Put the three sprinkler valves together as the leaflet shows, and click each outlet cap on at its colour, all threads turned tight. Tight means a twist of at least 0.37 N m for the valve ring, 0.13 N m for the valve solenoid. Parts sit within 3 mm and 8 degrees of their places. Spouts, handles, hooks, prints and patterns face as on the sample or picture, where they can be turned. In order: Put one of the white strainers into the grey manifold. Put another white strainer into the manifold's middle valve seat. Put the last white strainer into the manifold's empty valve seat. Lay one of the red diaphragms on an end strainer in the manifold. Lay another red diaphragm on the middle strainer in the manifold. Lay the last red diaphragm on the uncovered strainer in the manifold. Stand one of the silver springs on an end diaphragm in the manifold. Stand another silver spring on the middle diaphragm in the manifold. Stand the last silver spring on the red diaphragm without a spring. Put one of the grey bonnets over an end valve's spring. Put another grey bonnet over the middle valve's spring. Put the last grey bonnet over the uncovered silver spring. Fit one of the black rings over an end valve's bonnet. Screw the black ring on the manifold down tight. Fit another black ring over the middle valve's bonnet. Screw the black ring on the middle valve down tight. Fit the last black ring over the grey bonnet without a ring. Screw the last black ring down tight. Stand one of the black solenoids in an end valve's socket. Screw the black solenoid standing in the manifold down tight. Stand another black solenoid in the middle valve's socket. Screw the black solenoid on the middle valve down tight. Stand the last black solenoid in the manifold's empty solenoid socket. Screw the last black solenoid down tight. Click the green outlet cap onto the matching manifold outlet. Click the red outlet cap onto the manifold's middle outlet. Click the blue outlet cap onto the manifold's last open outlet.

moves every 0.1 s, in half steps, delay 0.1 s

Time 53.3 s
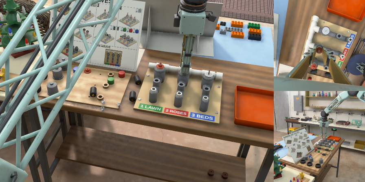C539 R556689519500600500494500400029e510535436

hold
R500490500
R500478500
R492462502
R479454505
R449458511
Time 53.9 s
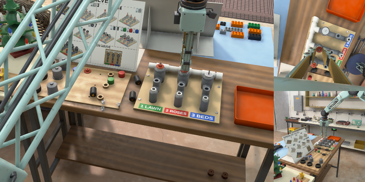C539 R556685519500600500494500400029e509532435

R418474517499500502500
R396490522
R392498524
R389504522
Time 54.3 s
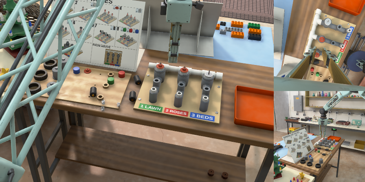C539 R541679522500600500494500400029e499526435

R389510524
R391512523
R392516524
R391522523
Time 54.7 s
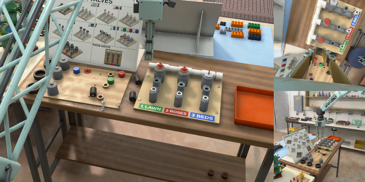C539 R518680527501600500494500400029e486524439

R392526521
R393526522
R392526524
R393524522
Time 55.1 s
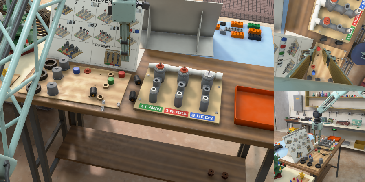C539 R495686532501600499494499400029e473526444

R393526522
R396528522
R399530521
R416532518
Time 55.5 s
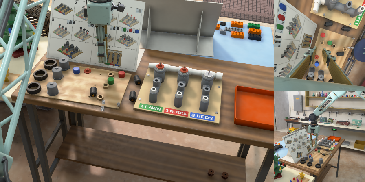C539 R473691536501600499494499400029e460529449

R435532514
R463530509
R482522502
R496512499
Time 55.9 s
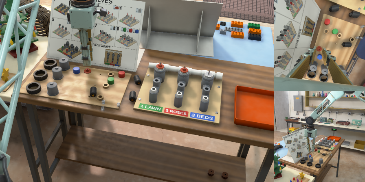C539 R458698540501600499494499400029e451534453

hold
hold
hold
R500512500
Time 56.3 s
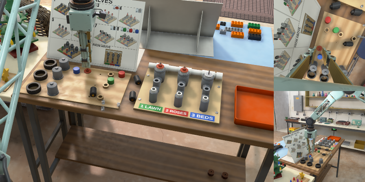C539 R458699540500600500494500400029e451535453

R500522500
R500532500
R500532500
R500526500
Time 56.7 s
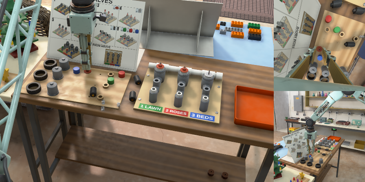C539 R458703539500600499494499400029e452537454

R500520500
hold
hold
hold
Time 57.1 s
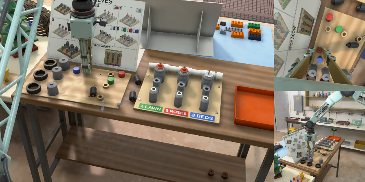C539 R458707540500600499494499400029e452540456

R500500500
hold
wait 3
R500502500500500500483
hold
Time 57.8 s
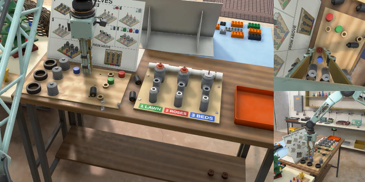C539 R458707540500600500494500400029e452540456

hold
hold
hold
hold
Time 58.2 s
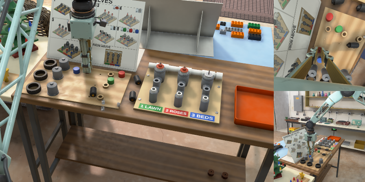C539 R458708540500600500494500400015e452540456

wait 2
R499488502
R502472501
R514454497
R532446492
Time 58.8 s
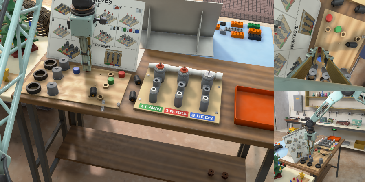C539 R458704540500600500494500400015e452539455

R561446485500500500500
R586452480
R601462479
R604468478
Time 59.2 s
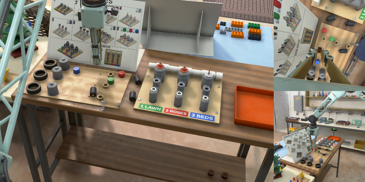C539 R472693537500600501494501400015e458530450

R604472478
R607472478
R608472476
R605472477
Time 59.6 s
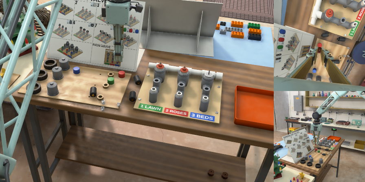C539 R494687532499600500494500400015e472526445

R605472477
R604472478
R607476478
R608480476
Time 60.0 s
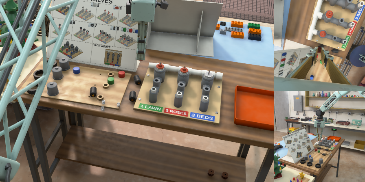C539 R516681527499600500494500400015e484524440

R608486476
R608490479
R609496477
R609498477
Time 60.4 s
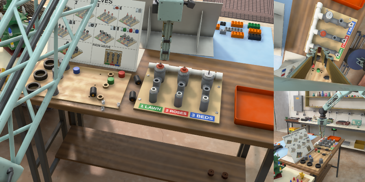C539 R539678522499600500494500400015e497525435

R609498474
R608498476
R607500478
R601504479
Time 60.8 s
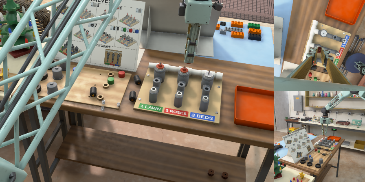C539 R561678517499600500494500400015e510530432

R587510482
R565516486
R539520492
R517520497
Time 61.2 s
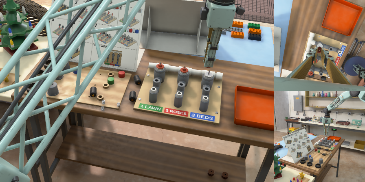C539 R578680514498600500494500400015e521536430

R506512499
hold
hold
hold
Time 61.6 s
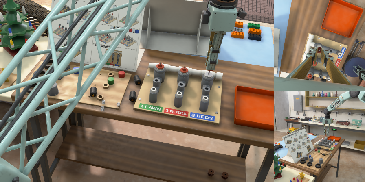C539 R579682513500600500494500400015e522538430

hold
hold
R500506500
R500512500
R500516500
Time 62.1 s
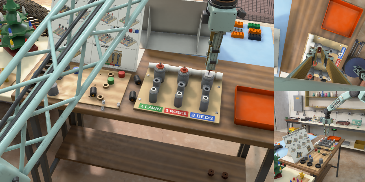C539 R579682513500600500494500400015e522538430

R500518500
R500522500
R500524500
R500520500
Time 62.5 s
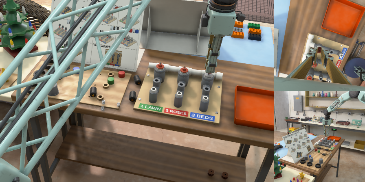C539 R579686514500600500494500400015e523540431

R500514500
hold
R500502500
hold
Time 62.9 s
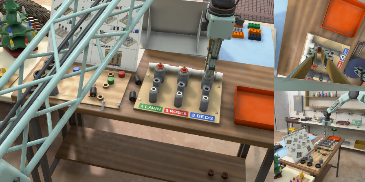C539 R579689514500600500494500400015e523542432

hold
R500502500500500500512
hold
hold
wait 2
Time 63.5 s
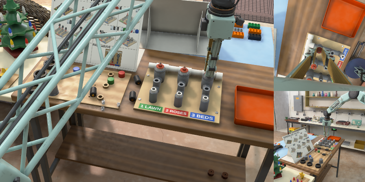C539 R579689514500600500494500400027e523541431

hold
R500496500
R500486500
R496470499
R488456497
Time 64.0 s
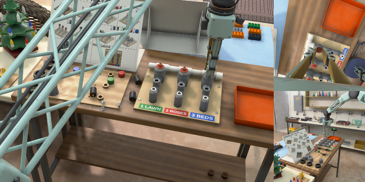C539 R579688513500600500494500400027e523541431

R466458489
R434472480
R406490471
R394504467
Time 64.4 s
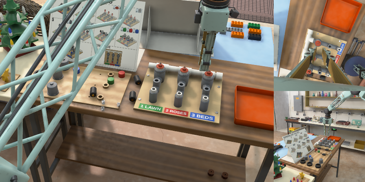C539 R570681510500600501494501400027e518531428

R391512465
R389514464
R389514464
R391514465
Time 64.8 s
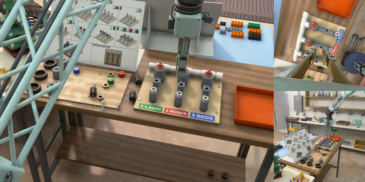C539 R547683503501600501494501400027e506519427

R389516464
R391514465
R391516465
R393518466
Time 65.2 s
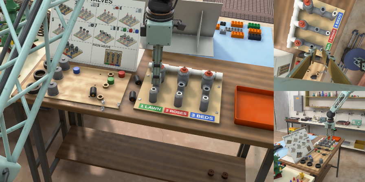C539 R524686496501600501494501400027e493511426

R391524465
R394528467
R408534472
R426538477
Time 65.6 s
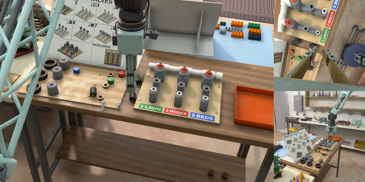C539 R502691488501600501494501400027e481507427

R451538484
R474532492
R492518497
R500510500
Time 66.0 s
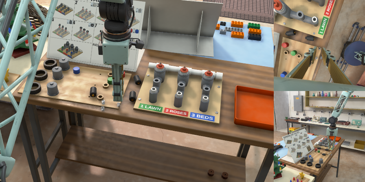C539 R492698485501600500494500400027e476510431

R500502500
hold
hold
hold
R500512500
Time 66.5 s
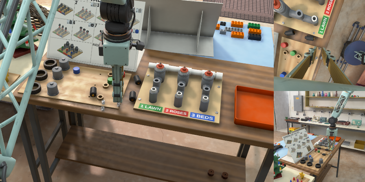C539 R492699485500600500494500400027e476511432

R500524500
R500534500
R500534500
R500530500
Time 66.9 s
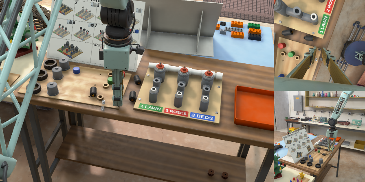C539 R492704485500600500494500400027e477514434

R500522500
hold
hold
hold
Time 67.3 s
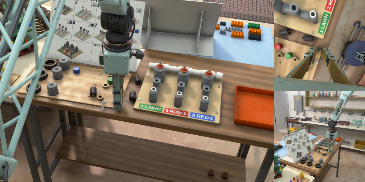C539 R492708485500600500494500400027e478517436

hold
R500500500500500500483
hold
hold
hold
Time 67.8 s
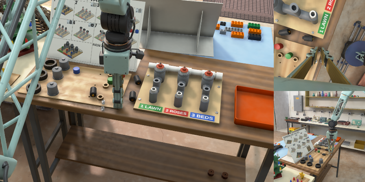C539 R492708485500600500494500400011e478517436

R500500500500500500497
hold
hold
R503488502
R509474508
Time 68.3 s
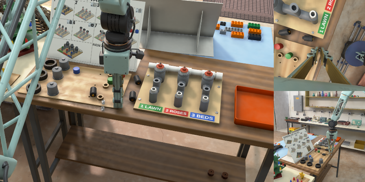C539 R492708485500600500494500400011e478517436

R525454524
R541446540
R557444558
R568446567
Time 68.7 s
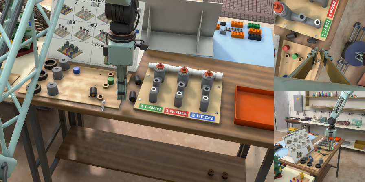C539 R497699490500600500494500400011e479513433

R575450575
R576452573
R575456575
R576456573
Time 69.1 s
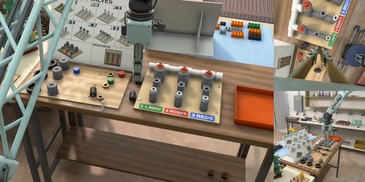C539 R512688505499600499494499400011e485515432

R573458571
R568466567
R557486555
R541504542
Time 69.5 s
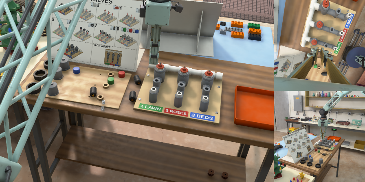C539 R527679519499600499494498400011e492522435

R523520523
R510522509
R502516501
hold
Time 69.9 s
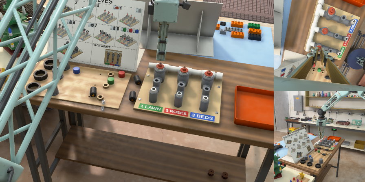C539 R533681525499600499494499400011e495528438

hold
hold
R500506500501500498500
R500510500
